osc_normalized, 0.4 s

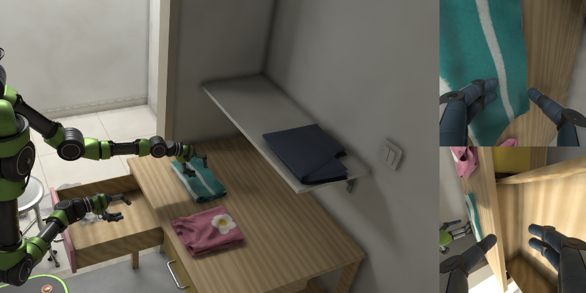R 474 -7 768, 82 4 -57, -57 -3 -82, 47, tips 0 -33 146, 12 32 147, -12 32 147. L 844 67 817, 57 -11 -81, 78 -21 59, 44, tips 0 31 145, 12 -30 147, -12 -30 147. Base. Camera 53 -1356 2104, 43 69 -58, 88 -46 10

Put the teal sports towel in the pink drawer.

[0.000, 0.000, 0.000, 0.000, 0.000, 0.000, 0.25, 0.000, 0.000, 0.000, 0.000, 0.000, 0.000, 0.000, 0.000, 0.000, -0.003, -0.006, -0.102, 0.015, 0.081, 0.000, 0.30, 0.000, 0.000, 0.000, 0.000, 0.000, 0.000, 0.000, 0.000, 0.000, 0.000, 0.000, 0.000]
